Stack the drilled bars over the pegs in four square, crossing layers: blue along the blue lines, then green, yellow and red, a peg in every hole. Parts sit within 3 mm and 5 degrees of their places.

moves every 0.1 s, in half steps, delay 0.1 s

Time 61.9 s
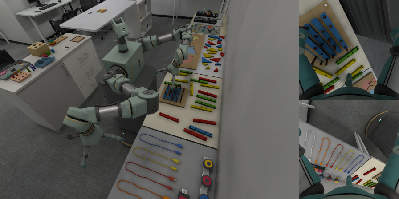C549 R432656323500600499535501594142t500392627i596555629m404555629e492613352 L527675459469594510411467532142t500601634i587449634m413450634e561615520

hold
hold
hold
hold
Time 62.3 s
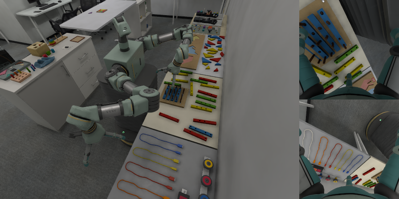C549 R430658320500600501535499594142t500392627i596555629m404555629e491613351 L525675456469594512411467532142t500601634i587449634m413450634e561615519

hold
hold
hold
hold
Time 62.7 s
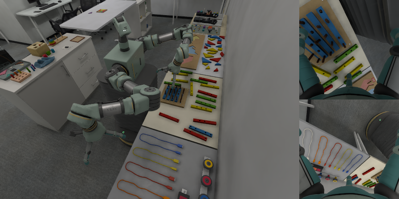C549 R432657322500600500535500594142t500392627i596555629m404555629e492613352 L526675458469594511411467532142t500601634i587449634m413450634e561615520

hold
hold
hold
B500499499
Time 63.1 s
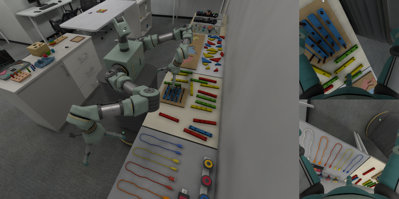C549 R431657321500600500535500594142t500392627i596555629m404555629e491613352 L526675457469594511411467532142t500601634i587449634m413450634e561615519

B500492496
B500479490
B499466483
B499455477
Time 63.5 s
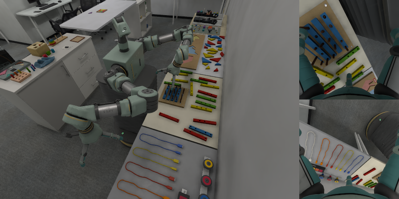C549 R422656313500600500538500592142t500392627i596555629m404555629e485613343 L522675446469594512413467536142t500601634i587449634m413450634e559615509

B499447474
B498443472
B498444472
B498449474
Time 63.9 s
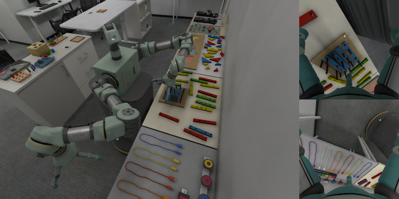C549 R402658294500600501545500589142t500392627i596555629m404555629e465613318 L511675419470594515415467542142t500601634i587449634m413450634e553615478

B499457478
B499468484
B500481490
hold
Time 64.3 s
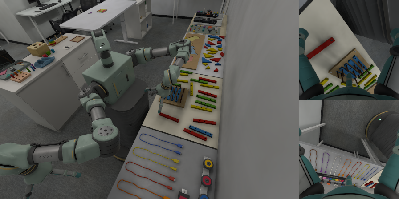C549 R387658283500600501549499587142t500392627i596555629m404555629e452613305 L503675403471594516417467546142t500601634i587449634m413450634e547615460

hold
hold
hold
hold
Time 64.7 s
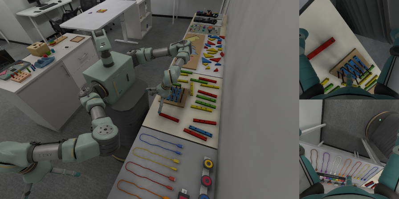C549 R388657284500600500549500587142t500392627i596555629m404555629e452613304 L503675404471594516418467546142t500601634i587449634m413450634e547615459

hold
hold
hold
hold
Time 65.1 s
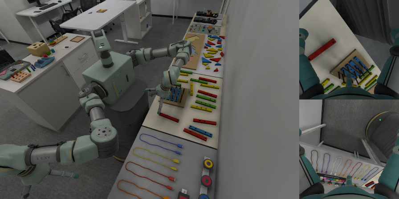C549 R387657284500600500550500587142t500392627i596555629m404555629e452613304 L503675403471594516418467546142t500601634i587449634m413450634e547615459

hold
hold
hold
L507498496500494500500
